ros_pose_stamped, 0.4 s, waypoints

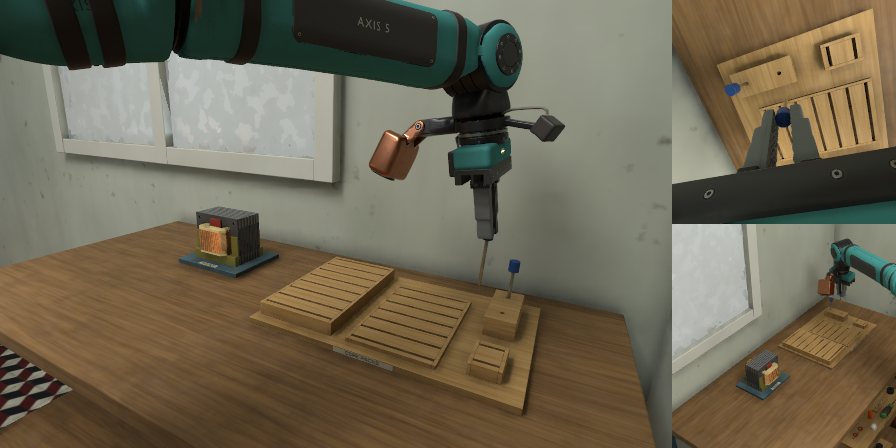R 556 -665 170, 0 -16 -99, -88 47 -7, 14. Camera -12 -509 324, 96 10 -27, 11 -99 1
pose: {position: {x: 0.5559, y: -0.6648, z: 0.1705}, orientation: {x: 0.509, y: -0.857, z: 0.068, w: 0.042}}
gripper: {position: 0.0144}

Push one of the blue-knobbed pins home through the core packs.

pose: {position: {x: 0.5659, y: -0.5222, z: 0.1655}, orientation: {x: 0.358, y: -0.914, z: 0.169, w: -0.090}}
gripper: {position: 0.0000}
